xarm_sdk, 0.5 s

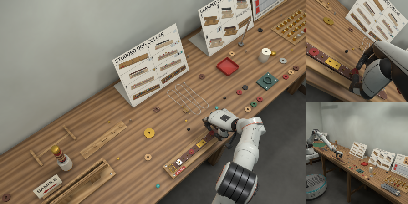R 385 -541 49, 7 -1 -100, 100 -5 7, 8, tips 24 45 155, 25 84 157, 9 64 89, -14 61 79, -31 59 72. Base. Camera 113 120 1361, 39 -36 -85, -68 -73 0
arm.set_servo_cartesian([384.8, -541.3, 48.8, 175.7, 0.2, 87.3])
arm.set_gripper_position(50)
arm.move_thumb(24.5, 44.6, 154.6)
arm.move_index(25.3, 83.8, 156.6)
arm.move_middle(9.5, 64.0, 89.1)
arm.move_ring(-14.5, 61.1, 79.4)
arm.move_little(-31.1, 59.3, 72.4)
base.move(0.0, 0.0, 0.0)

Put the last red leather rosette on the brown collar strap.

arm.set_servo_cartesian([385.8, -539.7, 48.5, 175.7, 0.3, 87.3])
arm.set_gripper_position(0)
arm.move_thumb(24.7, 50.5, 152.2)
arm.move_index(26.4, 77.9, 153.9)
arm.move_middle(9.5, 63.2, 89.7)
arm.move_ring(-14.8, 61.6, 79.0)
arm.move_little(-30.3, 58.7, 73.0)
base.move(-0.2, 0.0, 0.0)
